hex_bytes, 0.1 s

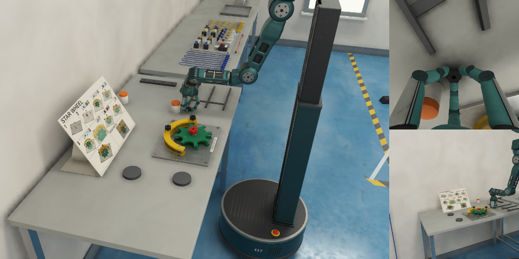R -9 1035 1747, 0 100 0, 38 0 -92, 22, tips 0 -19 153, 16 9 152, -17 10 152. Base. Camera 1053, 1 56 83, 100 -2 0

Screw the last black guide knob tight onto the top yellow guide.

80180078F800800800F3C800800800800800800800800800800800800
